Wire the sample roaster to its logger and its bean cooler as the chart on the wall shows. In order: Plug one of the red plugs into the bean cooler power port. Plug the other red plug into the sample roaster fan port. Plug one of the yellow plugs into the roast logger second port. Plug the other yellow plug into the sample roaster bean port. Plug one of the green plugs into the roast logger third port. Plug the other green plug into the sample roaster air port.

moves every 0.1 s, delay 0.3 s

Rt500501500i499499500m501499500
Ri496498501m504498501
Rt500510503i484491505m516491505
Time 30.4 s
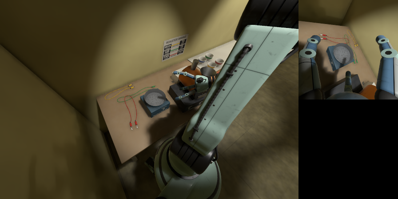C555 R543611348413544521520493598142t500418647i570541647m429541647e557515302

Rt500511503i483491505m517491505
Rt500510503i483490504m517490504
Rt500507501i483490502m517490502
Rt500506500i483490501m517490501
Rt500505500i483490500m517490500
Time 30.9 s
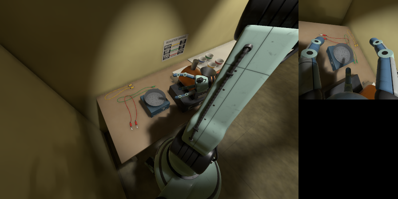C555 R543611348413544521520493598115t500429650i554531652m446531652e557515302

Rt500507500i484490499m516490499
Rt500508500i486492498m516491498
Rt500509499i490494497m516491496
Rt500510498i493496497m516491495
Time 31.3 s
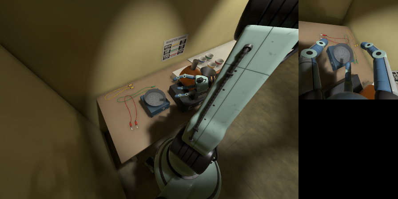C555 R543611348413544521520493598074t500438650i532518652m468518652e557515302

Rt500510498i494497497m515491494
Rt500509497i495497497m515491493
Rt500506498m514492492 B495500496
Rm514492491 B483499486
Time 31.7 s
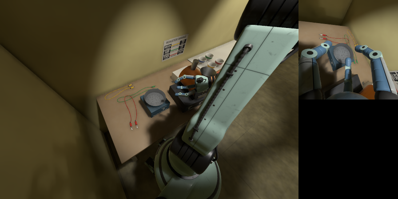C555 R543611348413544521520493598048t500449648i523513649m485509647e557515302

Rm513493490 B468499474
Rm512493489 B455499464
Rm512493489 B446499457
Rm511494488 B445498455
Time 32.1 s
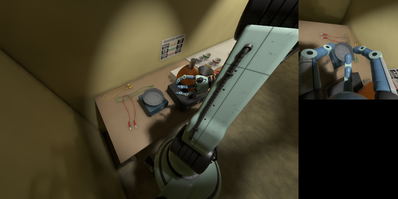C555 R544611348413544521520493598030t500455646i520511647m501499637e557515301

Rm509495488 B450498459
Rm506496490 B460499467
Rm504498492 B472500477
Rm502499493 B488500490
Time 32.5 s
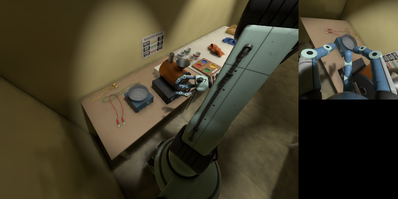C555 R543611349412543521520492598040t500455646i520511647m515492623e556515303

Rm501499494
Rt500505498m501499494
Rm501500494
Rm501500494
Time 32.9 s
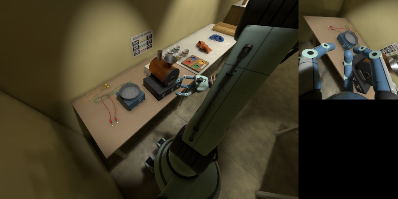C555 R543611348413543522520492598043t500455646i520511647m518489614e556515303

Rt500502498m500500494
Rm500500494
Rt500502498m499500494
Rt500502498m499500495
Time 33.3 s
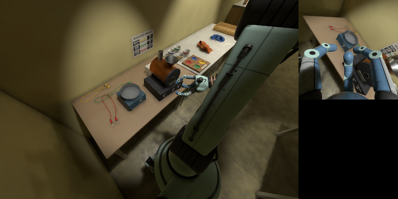C555 R543611348413544521520493598041t500460644i520511647m519489606e556515303

Rt500503498m499500495
R499500500t500503498m499501495
R493502502500499497500m499501496
R485505504501497492500
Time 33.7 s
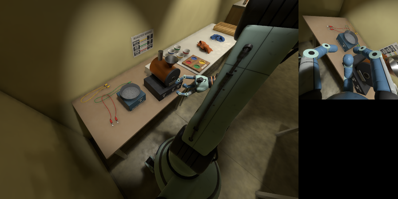C555 R543611348413544521520493598038t500463642i520511647m518489599e557515302

R475509506502495488500m500500499
R468512507502493485500
R463515505503491482500
R461516503504489482500
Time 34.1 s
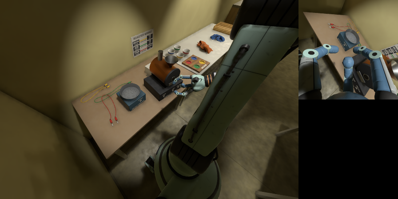C555 R537614350417552518515489598036t500465640i520511647m518490595e550513301

R461517502504486483500
R463518502504485484500
R464517502505484486500
R463518501505482487500
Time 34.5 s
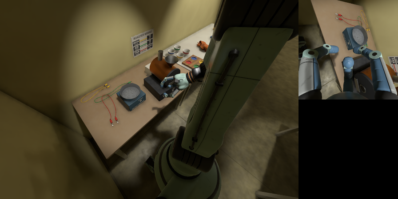C555 R521621352431572508494483598036t500465640i520511647m518490595e538511296

R463518501504481489500
R462519501504480491500
R462520502503479492500
R462520502503478493500
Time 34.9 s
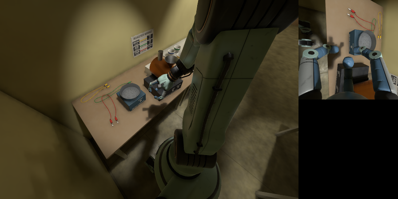C555 R502631352447585495461480590036t500465640i520511647m518490595e531512298

R460521501502478495500
R459523500502477495500
R458525499502476496500
R458525498501477497500
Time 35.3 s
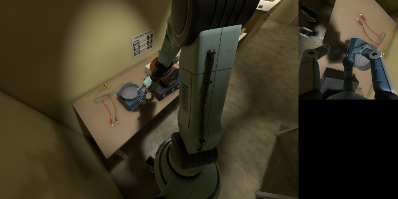C555 R488639352458590485435483574036t500465640i520511647m518490595e523517307

R458527497500477497500
R459528496499477497500
R459529494499476497500
R459530493498476498500
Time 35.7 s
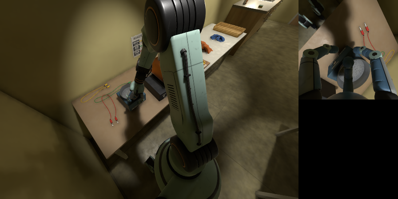C555 R469650351472592473412487545036t500465640i520511647m518490595e510527317

R460531491498477498500
R462532490498477497500
R464532490497477497500
R464534489496477497500
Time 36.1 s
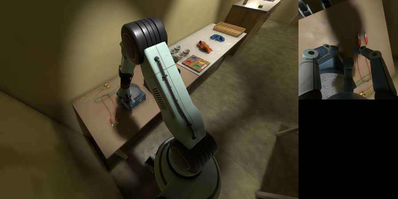C555 R452664348489592463401492511036t500465640i520511647m518490595e493542324

R467533489496477497500
R470531489496478497500
R474527489496480497500
R480521491496484497500
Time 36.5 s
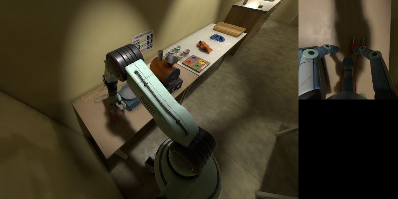C555 R437678343509590457403498475036t500465640i520511647m518490595e477562326

R487515493497489498500
R492510495498492498500
R496504498499496499500
hold
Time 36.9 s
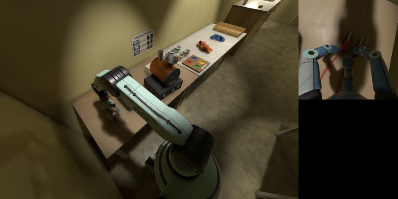C555 R428688339525586456413500451036t500465640i520511647m518490595e467581324

R500500500
hold
Rt500494501i493496500
Rt500501500i490495499
Rt500501500i490494498
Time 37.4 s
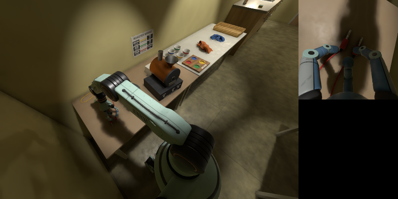C555 R427689338527586456414500449036t500465640i520511647m518490595e466584324

Ri489494496
Ri489493495
hold
Ri495497498
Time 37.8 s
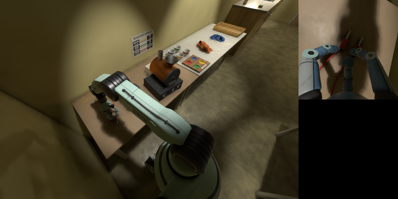C555 R427689338527586456414500449028t500465641i509505645m518490595e466584324

hold
hold
hold
R505501497t500501499
R509502494500499500500
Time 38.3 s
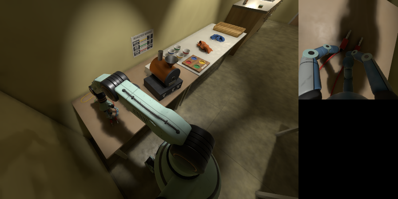C555 R427689338527586456414500449022t500465640i501500642m518490595e466584324

R508505496
R504509498
R501507500
hold
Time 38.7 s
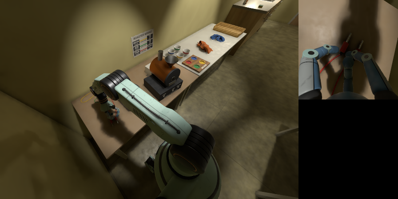C555 R429690337527586456415500448021t500466640i501500642m518490595e466582324

hold
hold
Rt500511500
Rt500509502
Rt500509501
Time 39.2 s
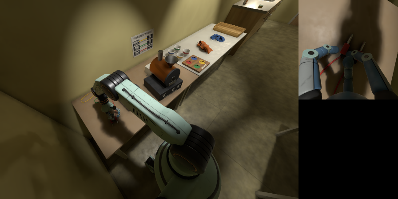C555 R430691337527586456415500448021t500466640i502500642m518490595e466583324

Rt500511500
Rt500513497
Rt500511497
Rt500508497i499496498
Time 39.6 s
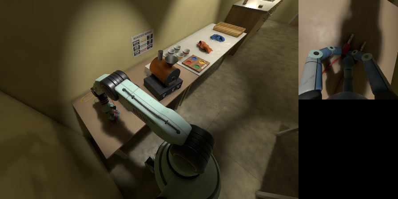C555 R430691337527586456415500448015t500477642i502503642m518490595e466583324

Rt500506498
Ri498495498
hold
hold
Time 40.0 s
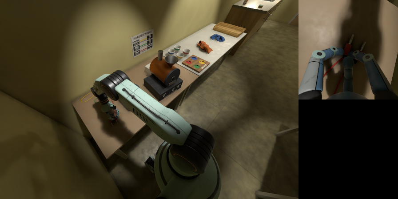C555 R430691337527586456415500448015t500479641i502505643m518490595e466583324

R500501499
R500500499
hold
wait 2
Rt500514495i499496499
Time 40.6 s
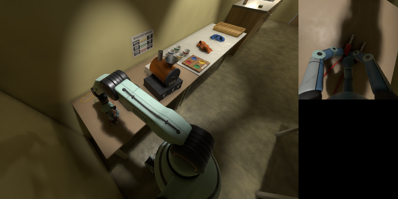C555 R430691337527586456415500448015t500480641i502506643m518490595e466582324

Rt500515494i499497499
Rt500515494i499497499
Rt500515493
Rt500515493
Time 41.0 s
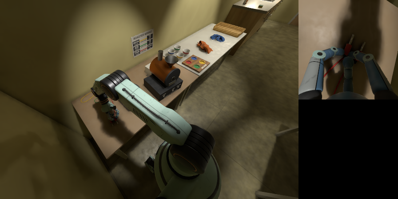C555 R430691337527586456415500448014t500485641i502509644m518490595e466582324

Rt500514493
hold
R499501500
hold
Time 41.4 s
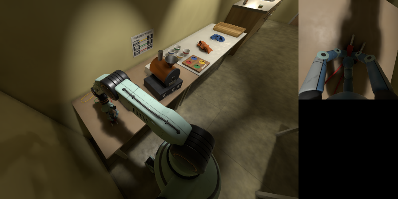C555 R430691337527586456415500448014t500490640i503514645m518490595e466582324

hold
hold
R500497500
R500494500
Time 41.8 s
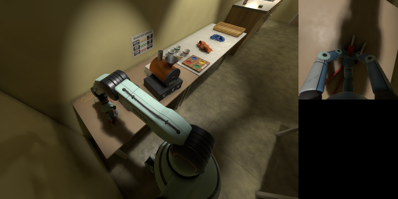C555 R430691337527586456415500448014t500491640i503515645m518490595e466583324

R500490500
R500488500
R500487500
R500488500
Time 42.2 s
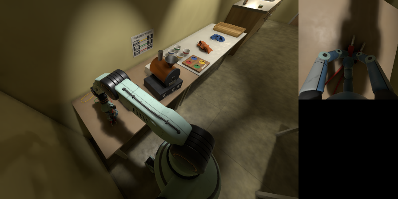C555 R430689337527586456415500448014t500492640i503516645m518490595e467580323

R500492500
hold
hold
hold
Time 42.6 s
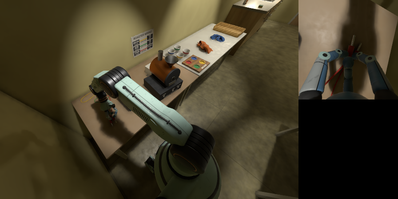C555 R430684337527586456415500448014t500492640i503516645m518490595e467577323

R503499500502505499500
R507497500505511499500
R512494499509517498500
R517493498511521497500
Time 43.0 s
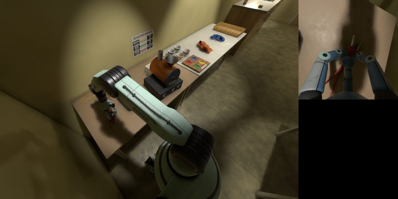C555 R431684337526586456413501451014t500492640i503516645m518490595e468575323

R522492497514524497500
R528491495516526496500
R533491493517525496500
R537492492519523497500
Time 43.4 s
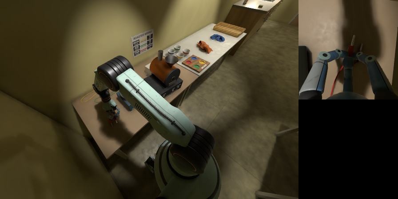C555 R437681336517592465403510480014t500492640i503516645m518490595e473561321

R539493496519521498500
R541494501517520498500
R541494507513523499500
R541494511510527500500
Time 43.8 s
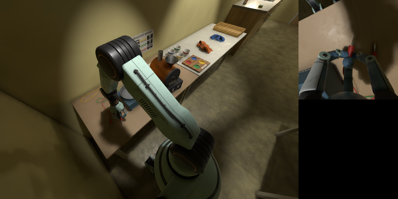C555 R455678335511599489404513524014t500492639i503516645m518490595e482543315

R541495512508529500500
R539496512506530501500
R536496512505531501500
R534497511505531502500
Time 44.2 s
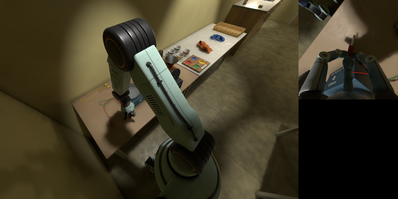C555 R471676339508600499419507558014t500492639i503516645m518490595e492534314

R532498510505531503500
R531499510505531503500
R528499509506531504500
R525500509506531505500
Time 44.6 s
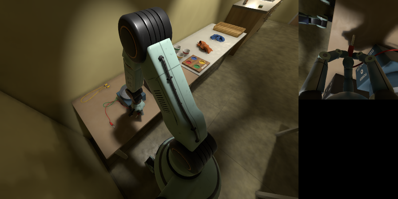C555 R487675344504600503455499589014t500492639i503516645m518490595e501531317

R521501510506530506500
R518502511507531507500
R514502511507530509500
R510503512508529510500
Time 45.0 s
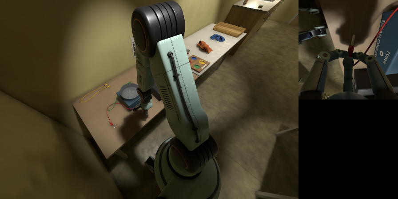C555 R498675348499599511501489599014t500492639i503516645m518490595e507529319

R507503513508529513500
R503503513508527514500
R498503513508526516500
R494503511507525517500
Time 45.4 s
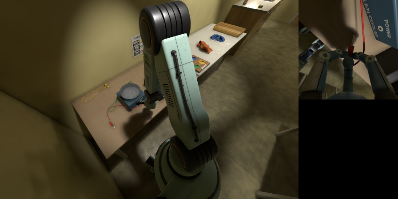C555 R502676354491597524547483587014t500492639i503516646m518490595e511530323

R492504508505522516500
R491506505504519514500
R492507501502512510500
R493509498499507505500
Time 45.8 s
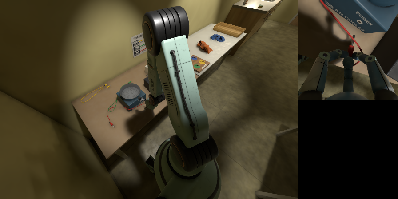C555 R500677359479590538578492562014t500492639i503516646m518490595e511534328

R491509503499503502500
R490506508
R494503506
hold
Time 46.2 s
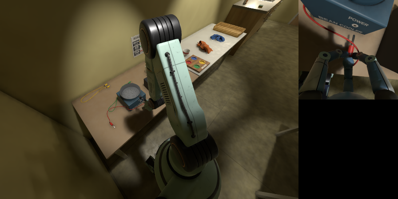C555 R496681360476588542586499551014t500492639i503516646m518490595e508539331

hold
hold
hold
hold
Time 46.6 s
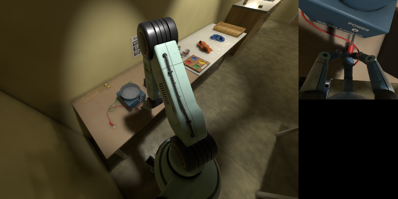C555 R494682361476588542586499551014t500493639i503517646m518490595e507540331

hold
R501500500499495499500
R503500499499490497500
R504500499499485496500
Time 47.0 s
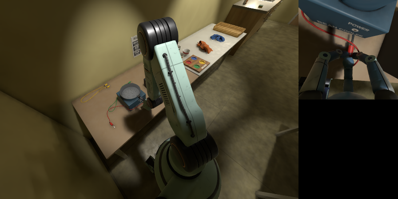C555 R494682361476588542586499551014t500493639i503517646m518490595e507540331

R503500500498481495500
R503500500498478494500
R503500499498476494500
R503500500497475494500
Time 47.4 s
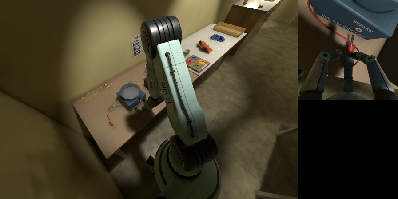C555 R496682361473590533570495571013t500493639i504517646m518490595e511539332

R504500500497474493500
R504499500498475493500
R503499499498477494500
R503500500498481495500
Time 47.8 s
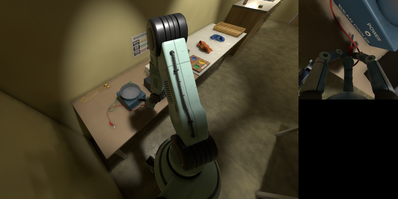C555 R497682360472594521542492591013t500493638i504517646m518490595e514538332

R503501500499485496500
R502501499499490497500
R501500499499493498500
hold
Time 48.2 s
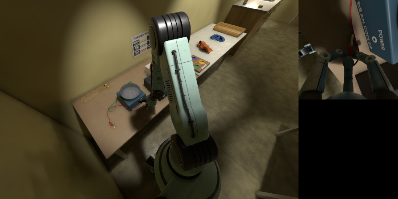C555 R499682360475596511513492599013t500493639i504517646m518490595e515537332

hold
hold
R500499500499500505500
R500497500498501510500
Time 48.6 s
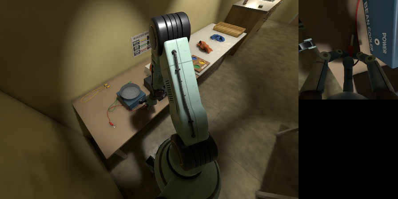C555 R499682360476597509507493599013t500493639i504517646m518490595e515537332

R500497500497501516500
R500497501496502521500
R500496502496503523500
R499496501497505523500
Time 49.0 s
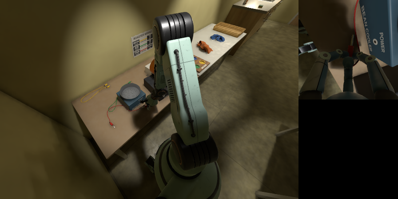C555 R498681360463593506508496600013t500493639i504517646m518490595e520539335

R496497501499514515500
R495498501500522505500
R494499499500525500500
R495499499500526499500
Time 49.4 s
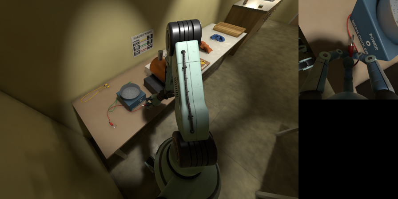C555 R496679360438578512524504597013t500493639i504517646m518490595e529544341

R496500500500525499500
R496501500500525499500
R496502501499525496500
R496503501497525494500
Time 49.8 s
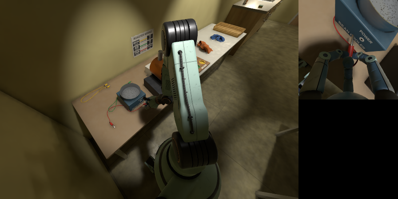C555 R495678361446578531555505584013t500493639i504517646m518490595e523543339

R496505500496522493500
R498505500495518493500
R499505500495513494500
R499504500497508495500
